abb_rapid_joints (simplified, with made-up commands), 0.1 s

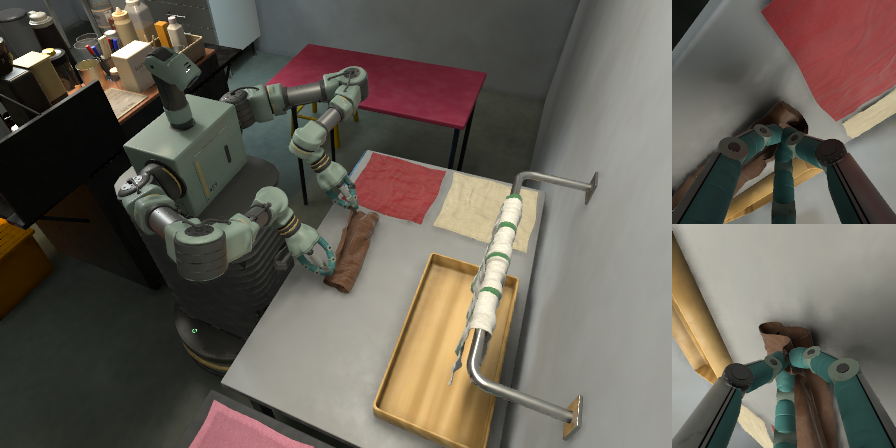R joints 111 28 -117 133 -154 92 129, 493 -111 833, 62 0 -79, -58 68 -45, 3, tips 0 -3 148, 11 7 147, -10 8 148. L joints 98 37 -101 141 -164 111 148, 461 142 837, 61 0 -79, 15 98 12, 0, tips 0 4 148, 7 -4 149, -7 -4 150. Torso joints 204. Base. Camera 839 -732 1769, -31 61 -73, 91 41 -4
T_ROB_R: MoveAbsJ [110.7,28.2,-117.1,133.2,-153.8,91.7,128.9], v10, fine, tool0;
T_ROB_R: g_MoveTo 3.2;
T_ROB_R: Set_thumb [0.0,-3.3,148.0];
T_ROB_R: Set_index [10.9,7.4,147.3];
T_ROB_R: Set_middle [-9.7,7.6,147.8];
T_ROB_L: MoveAbsJ [98.1,37.5,-100.9,141.4,-163.7,111.4,148.3], v10, fine, tool0;
T_ROB_L: g_MoveTo 0.0;
T_ROB_L: Set_thumb [0.0,3.7,148.1];
T_ROB_L: Set_index [7.3,-4.4,148.5];
T_ROB_L: Set_middle [-6.6,-4.4,149.6];
Set_torso [204.4];
Set_base [0.0,0.0,0.0];

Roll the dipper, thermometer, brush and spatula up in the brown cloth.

T_ROB_R: MoveAbsJ [110.8,27.9,-117.0,133.7,-153.1,92.2,129.0], v20, fine, tool0;
T_ROB_R: g_MoveTo 0.0;
T_ROB_R: Set_thumb [0.0,10.4,140.1];
T_ROB_R: Set_index [-3.4,-2.4,138.4];
T_ROB_R: Set_middle [5.0,-2.8,138.9];
T_ROB_L: MoveAbsJ [97.6,37.7,-100.7,141.8,-163.5,111.4,148.7], v20, fine, tool0;
T_ROB_L: g_MoveTo 7.3;
T_ROB_L: Set_thumb [0.0,-9.2,141.0];
T_ROB_L: Set_index [-9.6,5.0,137.4];
T_ROB_L: Set_middle [12.2,7.5,137.1];
